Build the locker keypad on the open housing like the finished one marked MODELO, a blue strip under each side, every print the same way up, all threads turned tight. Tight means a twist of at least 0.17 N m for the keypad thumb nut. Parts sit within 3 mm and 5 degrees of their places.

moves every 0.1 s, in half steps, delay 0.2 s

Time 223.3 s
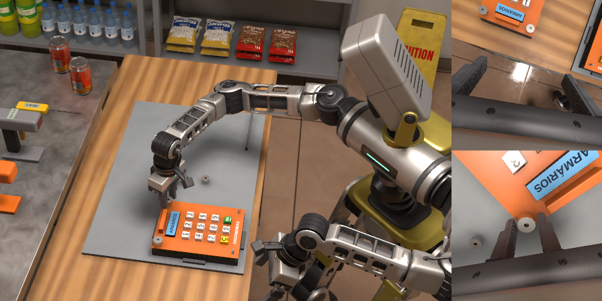C545 R471855553500600500457500410031e512808611 L528814456457590501503500600110e620773435

R500502500500388500500
R500500500500400500500
R500500500500418500487
hold
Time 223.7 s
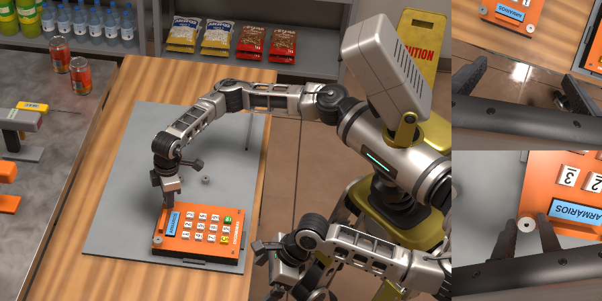C545 R471855553500600500540500408031e512807612 L528814456457590501503500600110e620773435

R500500500500508500500
R500500500500560500500
R500500500500598500494
R500500500500614500500
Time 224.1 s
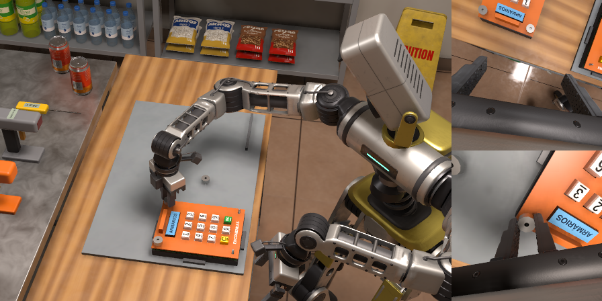C545 R471855553500600500554500416023e512806612 L528814456457590501503500600110e620773435

R500500500500618500500
R500500500500618500500
R500500500500616500500
R500500500500616500500
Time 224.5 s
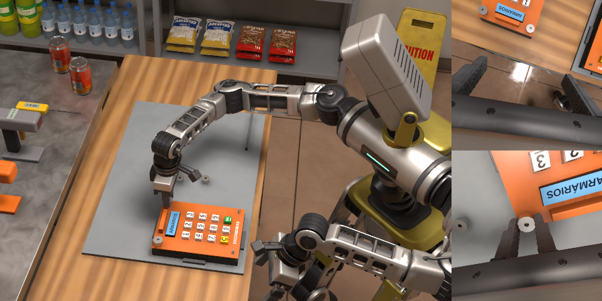C545 R471855553500600500471500404023e512807611 L528814456457590501503500600110e620773435

R500500500500616500500
R500500500500618500500
R500500500500618500500
R499500498500616500500
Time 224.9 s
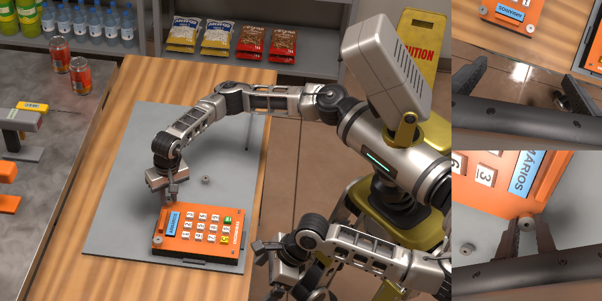C545 R471855553500600500404500473023e512809611 L528814456457590501503500600110e620773435

R499500498500616500500
R499500498500618500500
R500500500500618500500
R500500500498616501500
